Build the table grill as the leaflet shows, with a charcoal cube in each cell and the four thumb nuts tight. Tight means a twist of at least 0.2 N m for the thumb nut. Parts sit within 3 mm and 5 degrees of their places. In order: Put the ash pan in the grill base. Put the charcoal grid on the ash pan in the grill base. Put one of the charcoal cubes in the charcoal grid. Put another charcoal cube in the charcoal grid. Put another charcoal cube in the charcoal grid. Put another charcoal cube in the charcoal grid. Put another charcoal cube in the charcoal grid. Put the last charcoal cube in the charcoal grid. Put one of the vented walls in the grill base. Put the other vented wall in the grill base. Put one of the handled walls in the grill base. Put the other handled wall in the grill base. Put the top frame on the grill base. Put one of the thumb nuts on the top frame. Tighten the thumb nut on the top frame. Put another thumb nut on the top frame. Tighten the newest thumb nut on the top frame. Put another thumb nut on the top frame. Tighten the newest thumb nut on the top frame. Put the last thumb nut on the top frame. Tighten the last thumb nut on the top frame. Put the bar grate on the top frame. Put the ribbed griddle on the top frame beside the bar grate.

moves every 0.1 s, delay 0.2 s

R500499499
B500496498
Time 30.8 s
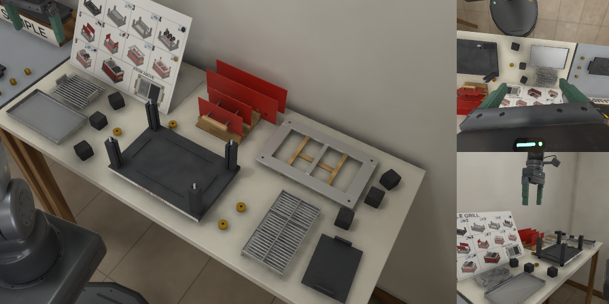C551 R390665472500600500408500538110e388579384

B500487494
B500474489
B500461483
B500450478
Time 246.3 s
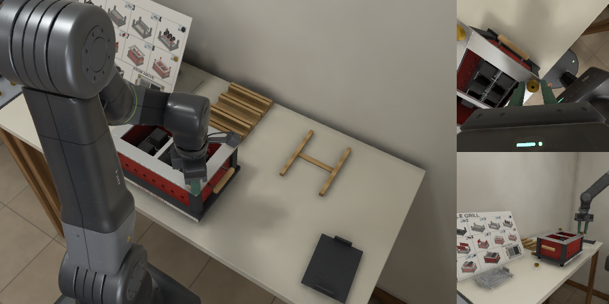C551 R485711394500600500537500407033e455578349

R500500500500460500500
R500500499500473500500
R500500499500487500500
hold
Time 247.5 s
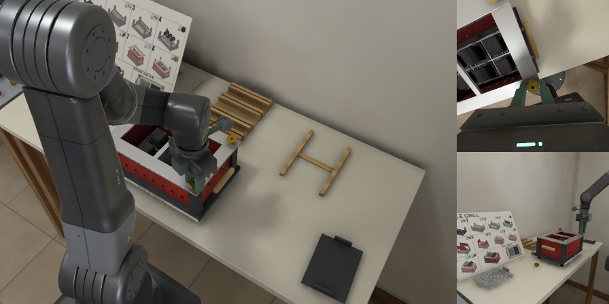C551 R485711394500600500550500413025e455578349

R500500499500553500500
R500500499500553500500
R500500499500553500500
R500500499500553500500
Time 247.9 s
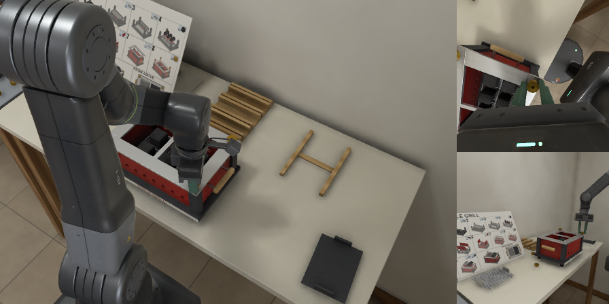C551 R485711394500600500473500404025e455578349

R500500499500553500500
R500500499500553499500
R500500500500553500500
R500500500500553500500
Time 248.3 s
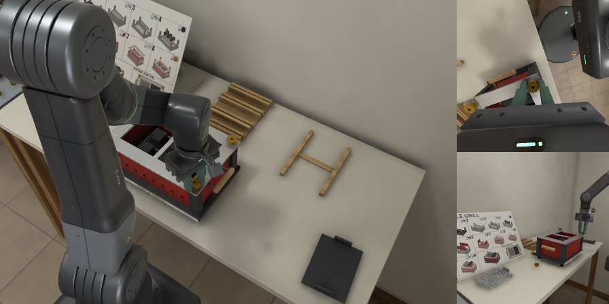C551 R485711394500600500412500452025e455578349

R500500500500553500500
R500500500500553500500
R500500500500553500500
R500500499500553500500
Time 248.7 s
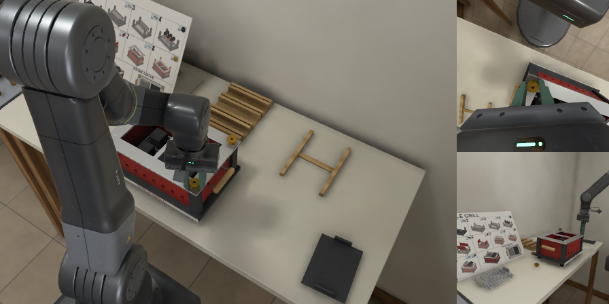C551 R485711394500600500404500530025e455578349

R500500499500553500500
R500500499500553500500
R501500499500553500500
R501499499500553500500
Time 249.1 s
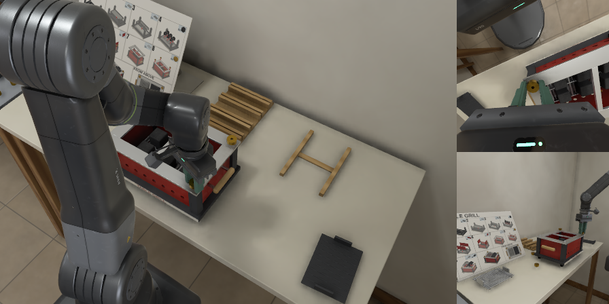C551 R485711394500600500454500589025e455578349

R501499499500553500500
R500499499500553500500
R500499499500553500500
R500499499500553500500
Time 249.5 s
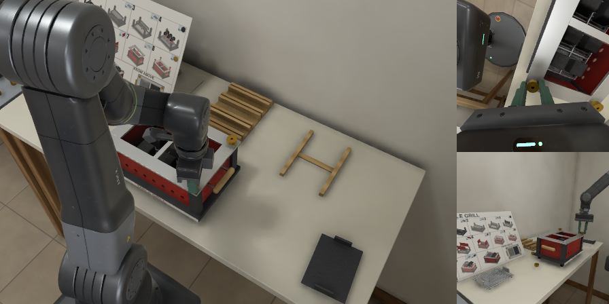C551 R485711394500600500532500595025e455578349

R500499499500553500500
R500499499500553500500
R500499499500550500500
R500499499500539500500
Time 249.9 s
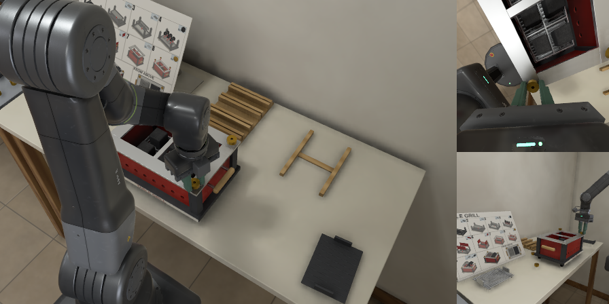C551 R485711394500600500585500552025e455578349

R500499499500527500500
R500499499500514500500
hold
hold
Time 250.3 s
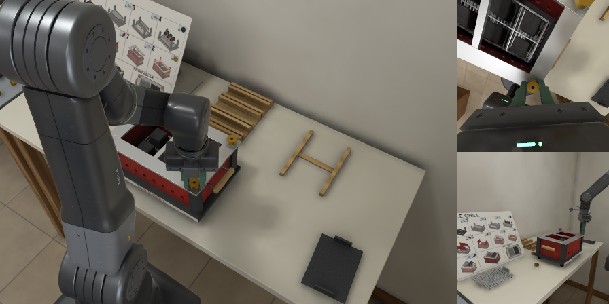C551 R485711394500600500600500493025e455578349

R500499499500491500510
R500499499500480500508
R500499499500466500500
R500499499500454500500
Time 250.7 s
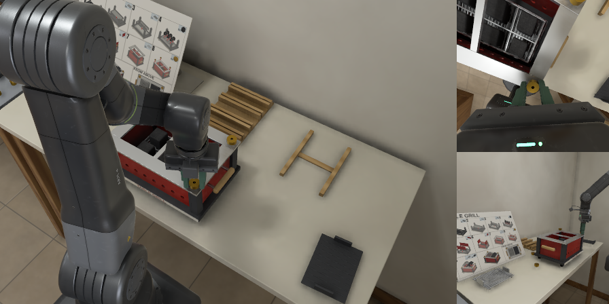C551 R485711394500600500600500497025e455578349

R500499499500448500500
R500500500500447500500
R500500500500447500500
R500500500500447500500
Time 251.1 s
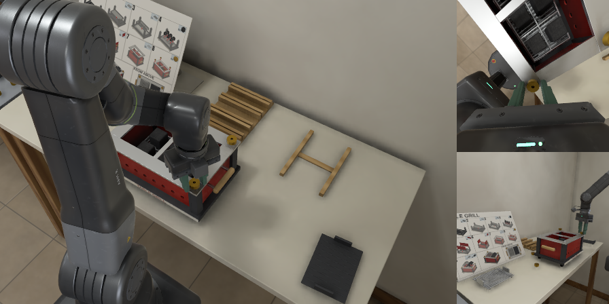C551 R485711394500600500577500564033e455578349

R500500499500447500500
R500500499500447500500
R500500500500447500500
R500500500500447500500
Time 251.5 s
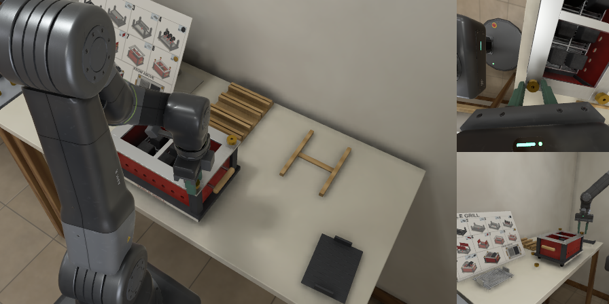C551 R485711394500600500508500600033e455578349

R500499500500447500500
R500499500500447500500
R500500500500447500500
R500500499500447500500
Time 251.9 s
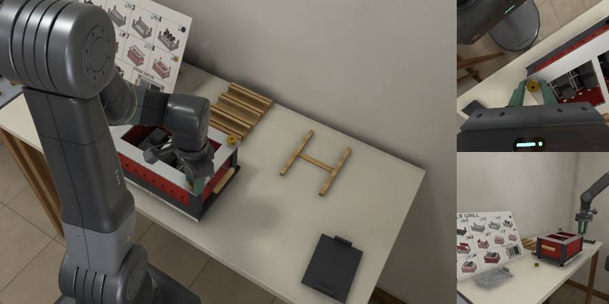C551 R485711394500600500442500581033e455578349

R500500499500447500500
R500500499500447500500
R500500500500447500500
R500499500500447499500
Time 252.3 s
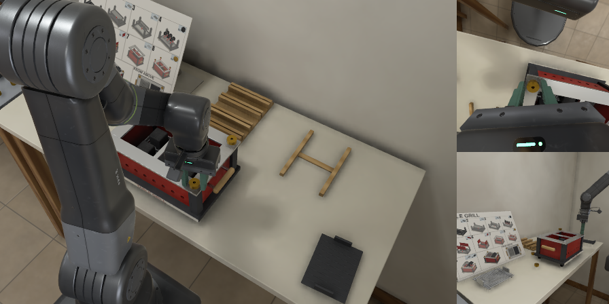C551 R485711394500600500400500505033e455578349

R500499500500447499500
R500500499500448500500
R500500500500448500500
R500500500500447500500
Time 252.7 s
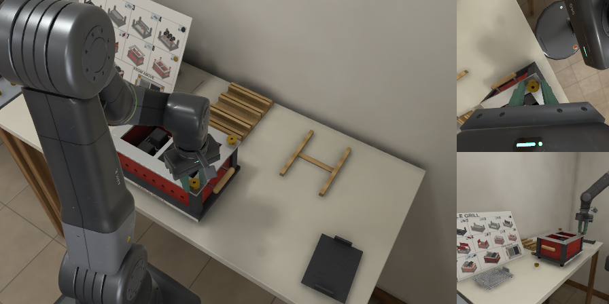C551 R485711394500600500427500432033e455578349

R500500500500447500500
R500500499500447500500
R500500499500447500500
R500499500500447500500
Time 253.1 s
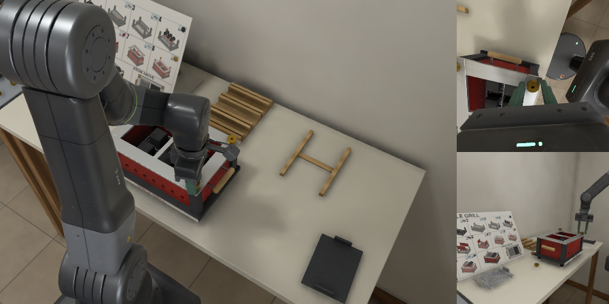C551 R485711394500600500497500400033e455578349

R500499500500447500500
R500500500500449500500
R500500499500460500500
R500500499500474500500
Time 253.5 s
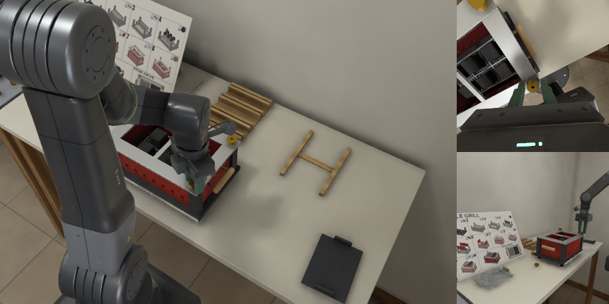C551 R485711394500600500569500428033e455578349

R500500499500487500500
R500500500
hold
hold
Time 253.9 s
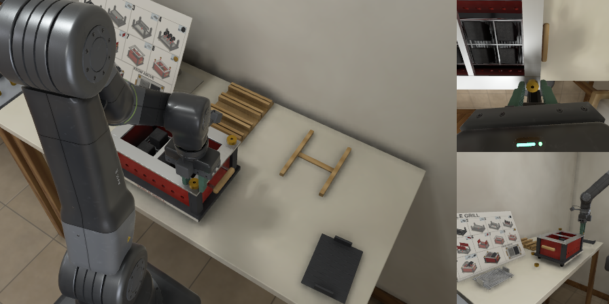C551 R485711394500600500589500455033e455578349

R500500500500509500467
R500500500500520500500
R500500499500534500500
R500499499500546500500
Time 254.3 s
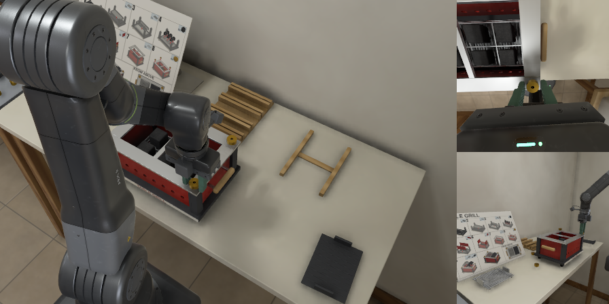C551 R485711394500600500585500447033e455578349

R500499499500552500500
R500499499500553500500
R500500499500553500500
R500500499500553500500
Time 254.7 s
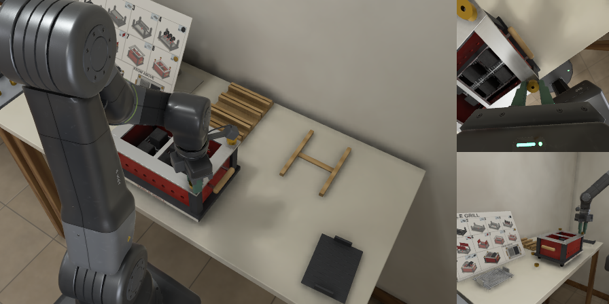C551 R485711394500600500532500405024e455578349

R500500499500553500500
R500500499500553500500
R500500499500553500500
R500500499500553500500
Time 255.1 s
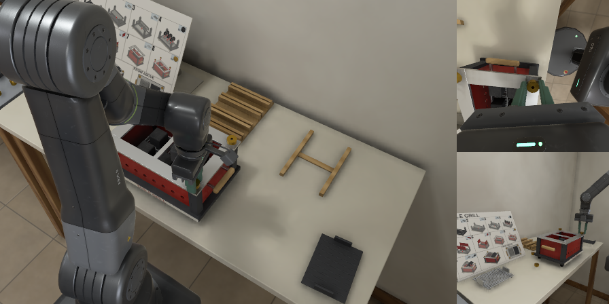C551 R485711394500600500446500416024e455578349

R500500500500553500500
R500500500500553500500
R500500500500553500500
R500500500500553500500
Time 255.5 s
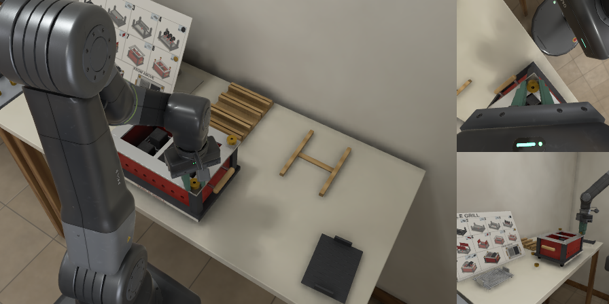C551 R485712394500600500402500480024e455578349

R500500500500553500500
R500500500500553500500
R500500499500553500500
R500500499500553500500
